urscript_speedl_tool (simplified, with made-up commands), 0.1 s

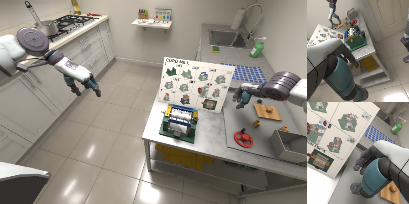R 480 529 464, -1 100 -1, 28 1 96, 34, tips 21 31 153, 33 85 154, 9 85 154. L -308 413 422, 0 100 1, -100 0 7, 50, tips 21 -9 153, 21 -106 155, 9 -54 92. Base. Camera 1546, 0 75 66, 100 0 0

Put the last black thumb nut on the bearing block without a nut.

right: speedl(in_tool([-0.154, 0.161, 0.051, 0.03, 0.00, 0.72]), a=5)
right: rq_move(181)
right: set_thumb([0.000, 0.000, 0.000])
right: set_index([0.000, 0.000, 0.000])
right: set_middle([0.000, 0.000, 0.000])
left: speedl(in_tool([0.000, 0.000, 0.000, 0.00, 0.00, 0.00]), a=5)
left: rq_move(147)
left: set_thumb([0.000, 0.000, 0.000])
left: set_index([0.000, 0.000, 0.000])
left: set_middle([0.000, 0.000, 0.000])
set_base([0.000, 0.000, 0.00])
